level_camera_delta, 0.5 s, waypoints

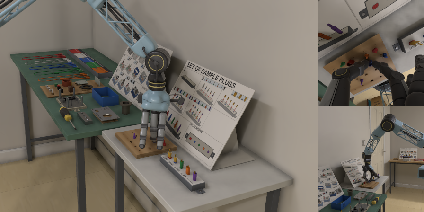R 5 631 1354, -1 100 -7, -10 -7 -99, 7, tips 0 -18 176, 30 119 162, 0 13 178, -30 118 163. Camera 676, 1 36 93, 100 -3 0

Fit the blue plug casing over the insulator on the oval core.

R501492500500500500493t500506498i500486509m500493497r500496503
